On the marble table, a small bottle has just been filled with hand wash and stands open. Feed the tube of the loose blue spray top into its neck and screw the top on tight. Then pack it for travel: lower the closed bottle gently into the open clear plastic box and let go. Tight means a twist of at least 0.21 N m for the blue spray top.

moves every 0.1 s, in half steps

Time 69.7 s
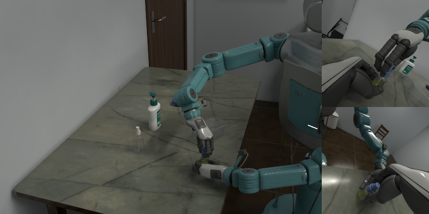C528 R532697530500600500544500410017t515531624i521564626m504562625e550641613 L533708530489531594599499512023t514472624i519435625m505434625e633687494

R500500500500502500500t504532485i499478491m500491496
R500500500500502500500i499476490m500493497
R500498500500504500500t504530487i499474490m500493498
hold
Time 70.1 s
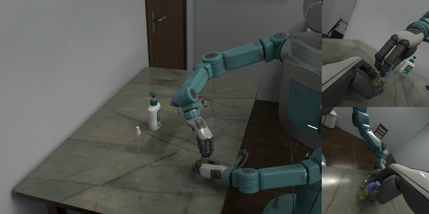C528 R532697531500600500542500409012t515534623i524565625m504558623e550641614 L533708529489531594599499512023t514473624i519435625m505434625e633687494

Rt505530486i496474489
Lt504465485i501521492
Ri496473488m501499499
Rt504526488i503474490m501501500
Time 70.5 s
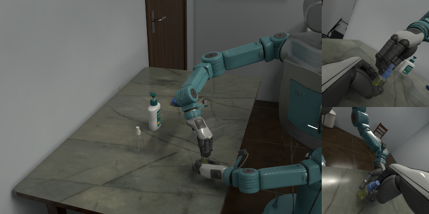C528 R532697531500600500542500409010t516535623i515566625m504555622e550641614 L533708529489531594599499512023t513473624i520435625m505434625e633687494

Rt503522491i505477492m500502501
Rt501512496i502488497m500500501
Rt499500500i496498499m500499500
R504500500500498500500t499499500i497500500m500500499
